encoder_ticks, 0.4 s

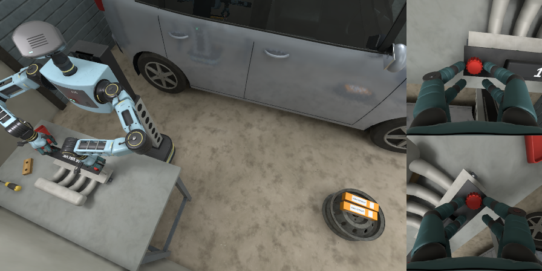R joints 80 54 -87 128 -98 90 33, 365 -157 973, 0 0 -100, -76 -66 0, 30, tips 19 -23 131, 19 23 131, -19 23 131, -19 -23 131. L joints 81 54 -88 128 -98 89 -12, 365 158 973, 0 0 -100, 7 -100 0, 30, tips 19 23 131, 19 -23 132, -19 -23 131, -19 23 131. Torso joints 741. Base. Camera 501 870 1950, -42 -21 -88, -33 94 -6
2962,2664,1057,3508,936,3068,2424,30,19,-23,131,19,23,131,-19,23,131,-19,-23,131,2973,2666,1046,3508,938,3062,1910,30,19,23,131,19,-23,132,-19,-23,131,-19,23,131,741,0,0,2048

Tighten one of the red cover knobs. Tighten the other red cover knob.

3001,2715,1020,3534,951,3046,1685,30,18,-22,132,19,23,131,-19,23,131,-19,-23,131,2951,2618,1075,3471,931,3081,2631,29,19,23,131,19,-22,131,-19,-22,131,-19,23,131,740,0,0,2048
